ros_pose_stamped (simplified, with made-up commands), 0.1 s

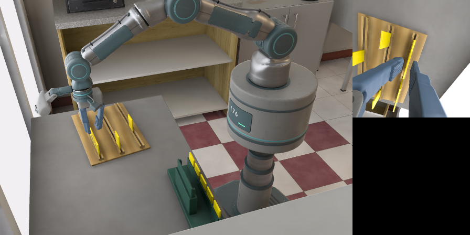R 734 -129 98, 0 0 -100, 100 -7 0, 20. Camera 952 897 862, -39 -71 -58, -87 49 -1
pose: {position: {x: 0.7340, y: -0.1289, z: 0.0982}, orientation: {x: 0.733, y: 0.680, z: -0.002, w: 0.001}}
gripper: {position: 0.0200}

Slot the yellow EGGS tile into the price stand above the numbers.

pose: {position: {x: 0.7343, y: -0.1291, z: 0.0958}, orientation: {x: 0.733, y: 0.680, z: -0.001, w: 0.001}}
